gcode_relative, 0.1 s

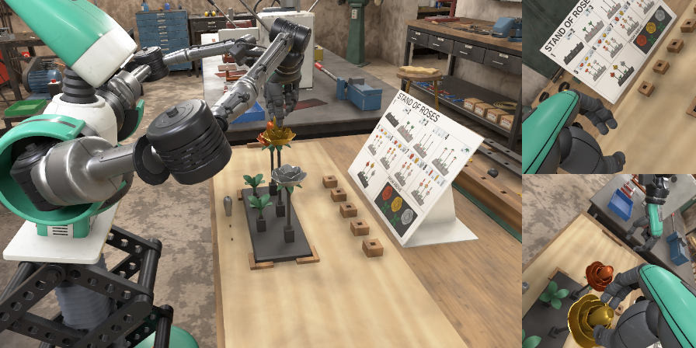R 497 8 295, 1 -1 -100, 1 100 -1, 29, tips 15 25 124, 23 69 126, 6 69 126, -10 40 66, -22 40 59. L 550 319 215, 0 0 -100, -91 41 0, 30, tips 15 -24 124, 23 -69 125, 6 -69 125, -10 -40 66, -21 -39 60. Base. Camera 360 -895 598, 9 89 -44, 99 -12 -4

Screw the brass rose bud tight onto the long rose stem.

T1 G91 G1 X0.0 Y-0.5 Z0.7 A0.1 B-0.1 C10.1 S28.8
T2 G91 G1 X0.0 Y0.0 Z0.0 A0.0 B0.0 C0.0 S30.5
